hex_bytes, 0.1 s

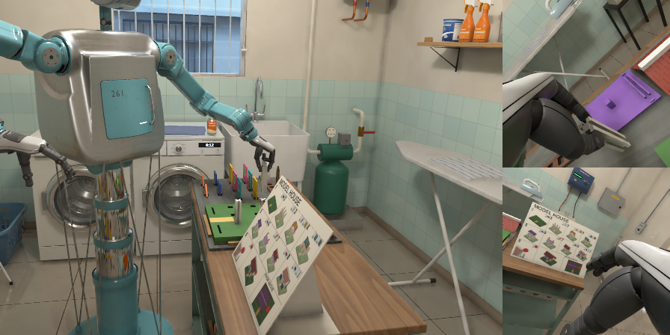R -467 321 985, 33 92 21, 94 -30 -18, 96, tips 15 -12 123, 21 106 124, 4 106 125. L 72 478 1676, 0 100 0, -98 0 -21, 6, tips 15 -30 124, 16 -59 125, 6 -44 64. Base. Camera 1450, 1 27 96, 100 -4 0

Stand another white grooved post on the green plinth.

80080080080080080000080080080080080080080080080091286A816800800800FFF800800800800800800800800800800800800
